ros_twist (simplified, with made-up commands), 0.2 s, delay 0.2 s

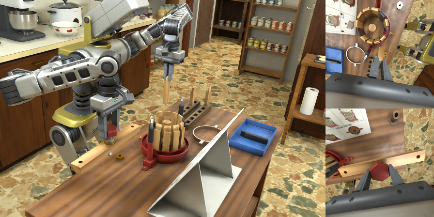R 386 -393 278, 0 0 -100, -3 -100 0, 48. L 347 67 302, 0 1 -100, -100 3 0, 8. Base. Camera 891 -1066 764, -40 81 -44, 88 47 7

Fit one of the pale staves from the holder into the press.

right_twist: {linear: {x: 0.000, y: 0.000, z: 0.000}, angular: {x: 0.00, y: 0.00, z: 0.00}}
right_gripper: {position: 0.038}
left_twist: {linear: {x: -0.021, y: -0.119, z: -0.042}, angular: {x: 0.00, y: 0.00, z: 0.00}}
left_gripper: {position: 0.000}
cmd_vel: {linear: {x: 0.000, y: 0.000}, angular: {z: 0.00}}
